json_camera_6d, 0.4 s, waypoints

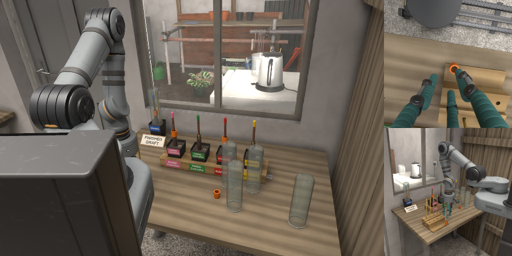R -219 198 972, 6 87 49, -84 30 -45, 41. Base. Camera 723, -5 -87 -48
{"arm": {"position": [-0.219, 0.198, 0.972], "rotation": [0.537, 0.384, -0.751, -0.841, 0.303, -0.447], "gripper": 0.041}, "base": [0.000, 0.000, 0.000]}

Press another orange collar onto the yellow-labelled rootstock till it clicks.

{"arm": {"position": [-0.235, 0.216, 0.973], "rotation": [0.547, 0.381, -0.745, -0.835, 0.307, -0.457], "gripper": 0.041}, "base": [0.000, 0.000, 0.000]}
